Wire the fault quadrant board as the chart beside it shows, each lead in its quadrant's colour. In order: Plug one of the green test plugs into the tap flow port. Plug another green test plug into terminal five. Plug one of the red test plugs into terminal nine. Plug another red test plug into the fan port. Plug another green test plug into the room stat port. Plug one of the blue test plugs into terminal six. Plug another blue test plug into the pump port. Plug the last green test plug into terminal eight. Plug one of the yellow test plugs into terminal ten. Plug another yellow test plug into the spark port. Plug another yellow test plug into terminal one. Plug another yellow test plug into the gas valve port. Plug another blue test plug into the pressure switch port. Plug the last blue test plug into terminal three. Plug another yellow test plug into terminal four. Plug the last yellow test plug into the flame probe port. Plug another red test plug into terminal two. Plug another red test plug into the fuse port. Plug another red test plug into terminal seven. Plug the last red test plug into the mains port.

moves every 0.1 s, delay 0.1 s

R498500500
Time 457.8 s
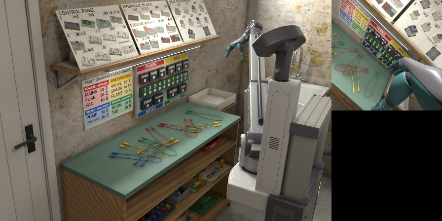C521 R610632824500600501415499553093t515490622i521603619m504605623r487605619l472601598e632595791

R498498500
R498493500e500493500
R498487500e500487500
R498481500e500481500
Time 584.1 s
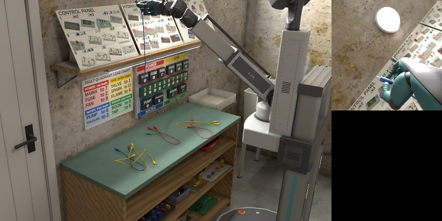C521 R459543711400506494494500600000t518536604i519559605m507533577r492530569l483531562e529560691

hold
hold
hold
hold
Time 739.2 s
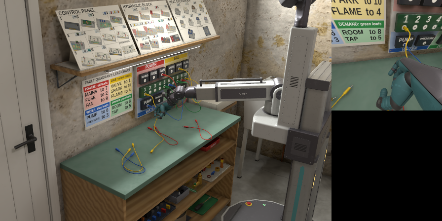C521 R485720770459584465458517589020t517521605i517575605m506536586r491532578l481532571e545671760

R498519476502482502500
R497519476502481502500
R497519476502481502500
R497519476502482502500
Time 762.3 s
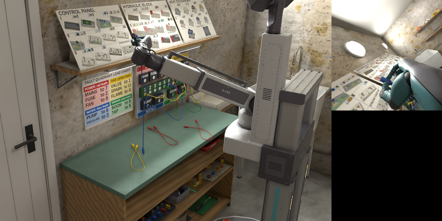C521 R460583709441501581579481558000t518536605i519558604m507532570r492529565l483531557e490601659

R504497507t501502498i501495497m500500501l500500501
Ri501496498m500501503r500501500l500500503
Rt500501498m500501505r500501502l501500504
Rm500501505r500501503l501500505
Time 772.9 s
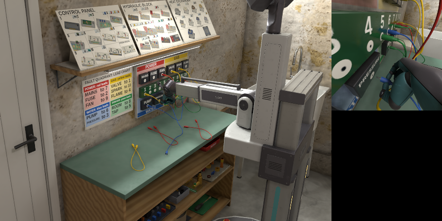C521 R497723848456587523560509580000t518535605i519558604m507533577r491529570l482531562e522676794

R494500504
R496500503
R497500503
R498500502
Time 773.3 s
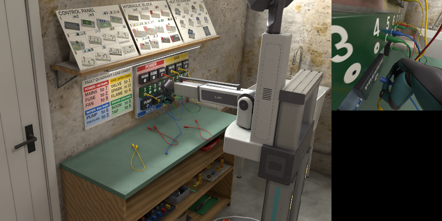C521 R495723850456587523560509580000t518535605i519558604m507533577r491529570l482531562e519676795

hold
hold
R497499502t500505497i501493497r500500499
R496499503t500508495i501491495m500500498r500500497l501500499
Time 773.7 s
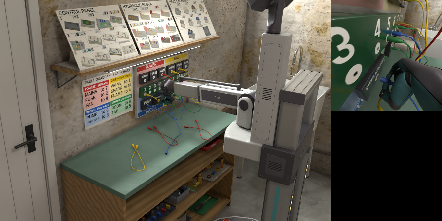C521 R495723850456587523560509580000t518535605i519558604m507533577r491529570l482531562e519676796

R494499504t501510494i502489493m500499496r500500496l501500497
R492500504t502512493i503487492m500499496l501500497
R491500505t502513492i503486491m500499496r500500496l501500497
R492500505t502515490i503485490m500500496r500500496
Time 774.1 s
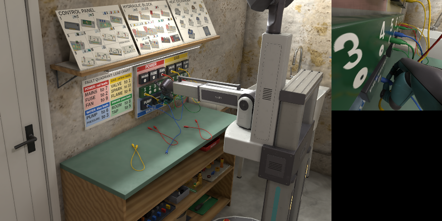C521 R493723851456587523560509579000t517536604i519557603m507533574r492529567l482531559e517675797

R492500504t503517489i504483488
R491501503t504518488i504482487l501500499
Rr500500498
hold
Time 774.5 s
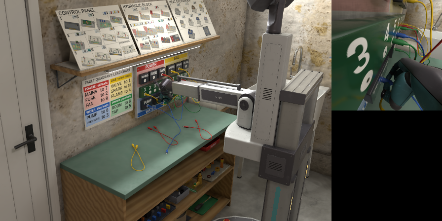C521 R492723852456587523560509579000t516537604i519557603m507533570r492529565l482531557e516675798

hold
R497501500t504516489i504485489m500500501r499500500l500500502
R499501498t503507495i501493496m500501504r500500503
R499501498t501497499i499505501m499500511r499501511l501500509
Rt500493500i499508502m499501512r500501508l500502512
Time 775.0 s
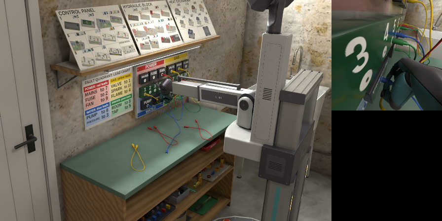C521 R492723852456587523560509579000t517537604i519557603m507533572r492529565l482531558e516675798

Rt500492501i499508502m499503511l500502510
Rt501494501i499507502r500501503
Rt501498500i500503501m500501503r500501503
Ri499500500m500501502r499501503
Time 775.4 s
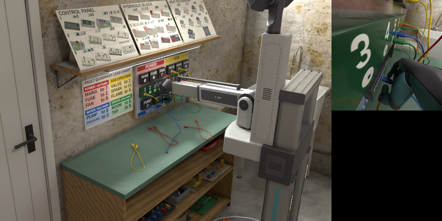C521 R491723851456587523560509580007t517529605i518566605m506535585r492530575l482532568e516675797

Rt500501500i500499500m500501502l500500502
Rt500501500i500499500
R501498500m500501502
R502495499m500501502
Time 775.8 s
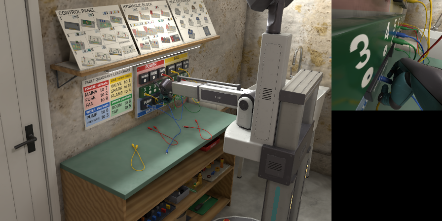C521 R492723851456587523560509580007t518529604i518567605m506536586r491531578l481532571e516675797

R505491497m500501501
R509487495m500500499
R513484492
R517482489
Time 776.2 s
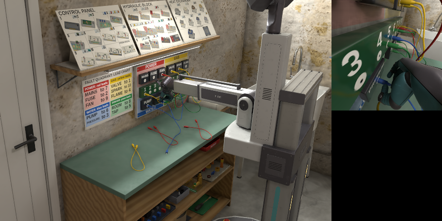C521 R495718850456587523560509580007t518530604i518566605m506537587r491531578l481532571e518672796

R521481485
R524480482
R527481479
R529481476
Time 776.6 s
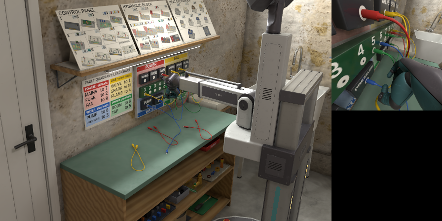C521 R504710843456587523560509580007t518530604i518566605m506536587r491531578l481532571e527665789

R529483472
R528487468
R526491465
R524495462
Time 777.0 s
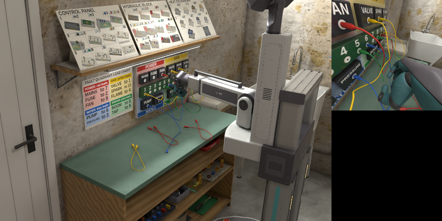C521 R516703830456587524560509580007t518530604i518566605m506536587r491531578l481532571e539659777

R521497466
R516499474
R509500484
R503501494
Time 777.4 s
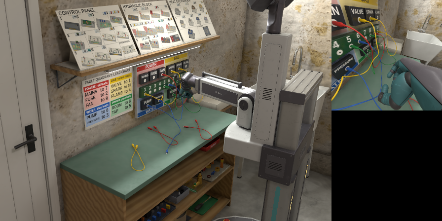C521 R525702817456587524560509580007t518530604i518566605m506536587r491531578l481532571e549658763

R500500499
hold
hold
B499504500
B497514500
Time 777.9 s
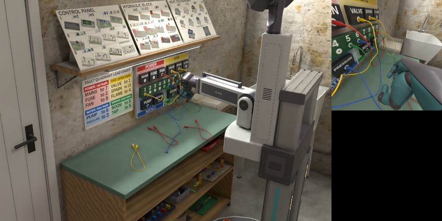C521 R525702816456587523560509580007t518530604i518566605m506536587r491531578l481532571e550657761

B493526500
B490536500
B489541500
B490541500
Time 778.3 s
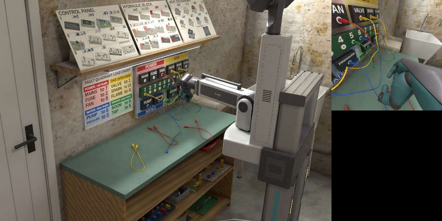C521 R522702806456587523560509580007t518530604i518566605m506536587r491531578l481532571e546657752

B491534500
B494522500
hold
hold
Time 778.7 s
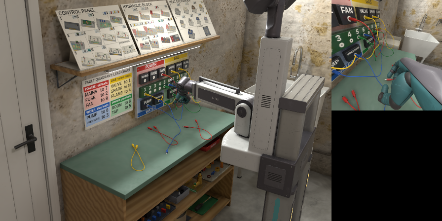C521 R518701792456587524560509580007t518530604i518566605m506536587r491531578l481532571e542657738

hold
hold
R496503500500496500500t500499500
R494506501499491500500t499495500i499504500
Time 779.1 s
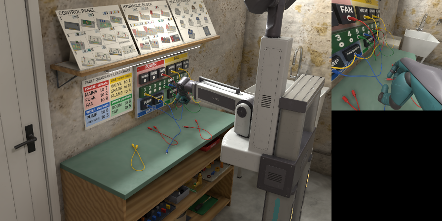C521 R518702792456587523560509580007t518530604i518566605m506536587r491531578l481532571e542657738

R492510501498486499500t499492502i499507500
R490511501498483499500t499492502i499508500
R489512499498481500500t499495501
R490513497498481500500
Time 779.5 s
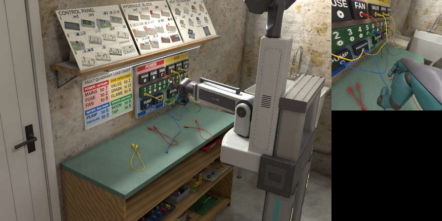C521 R514705792454588513544510589017t517523606i517573605m506536587r491531578l481532571e544660740

R491514496498481500500t500499499
R491514494497481500500
R491513493497481501500
R492514491498481501500
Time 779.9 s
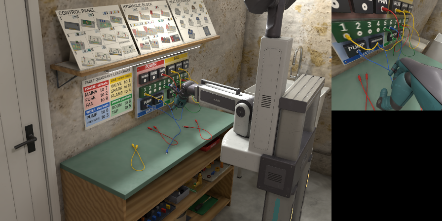C521 R510711789452588497518513597020t517521605i517575605m506536587r491531578l481532571e547664743

R493515489498481501500
R493514487498481501500
R494514486498481502500
R494515484499481502500
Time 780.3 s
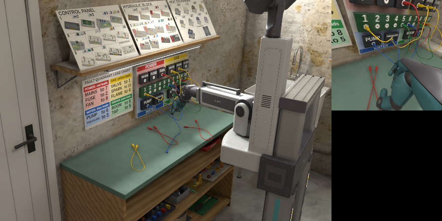C521 R507717784454587482491516598020t517521605i517575605m506536587r491531578l481532571e550668746

R495515482499481502500
R496516480498481502500
R497515479498482502500
R497516477499481502500
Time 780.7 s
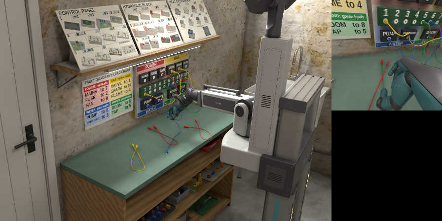C521 R505723776459586469464516592020t517521605i517575605m506536587r491531578l481532571e553674747

R497515476500481502500
R497516475500481502500
R497515475500481503500
R498515475500481503500
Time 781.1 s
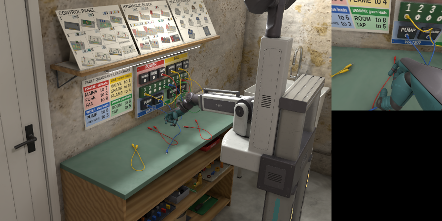C521 R505730765467585459440515579020t517521605i517575605m506536587r491531578l481532571e554680746

R498514475500481503500
R498514474500481502500
R499514475501481502500
R499514475501481503500
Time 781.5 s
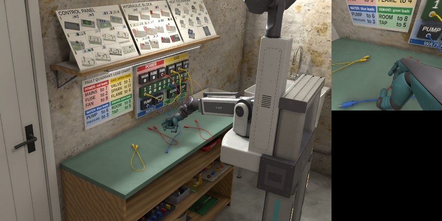C521 R504736754476584452420511559020t517521605i517575605m506536587r491531578l481532571e554686745

R499513476502481503500
R498512477502482502500
R498512478502482502500
R498511480502483502500
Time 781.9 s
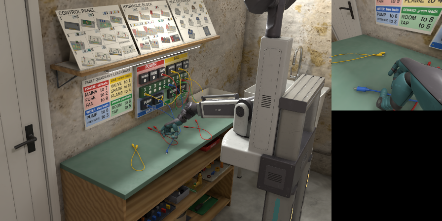C521 R504742744486585449407506536020t517521605i517575605m506536587r491531578l481532571e552691743

R499509485502486502500
R499506489501490501500
R499503495500495500500
R499501499500498500500
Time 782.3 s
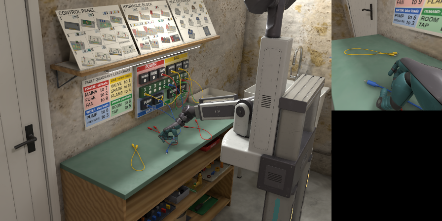C521 R504746737494586450401503516020t517521605i517575605m506536587r491531578l481532571e549694742

hold
hold
R499507493t500501499i500498500
R498515485500501500500t500505499i500495500
